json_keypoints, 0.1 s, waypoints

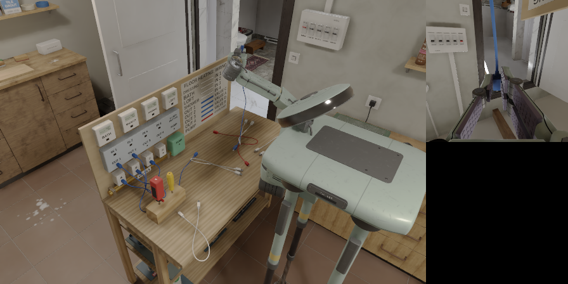R 685 -373 1357, 42 -91 0, 91 42 0, 13. Base. Camera -125 861 1919, 49 -62 -62, -78 -63 1
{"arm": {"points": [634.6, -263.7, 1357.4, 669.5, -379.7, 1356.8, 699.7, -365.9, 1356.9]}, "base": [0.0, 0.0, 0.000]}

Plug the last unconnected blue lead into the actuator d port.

{"arm": {"points": [622.0, -272.9, 1443.0, 656.0, -388.4, 1442.7, 675.1, -381.0, 1442.8]}}
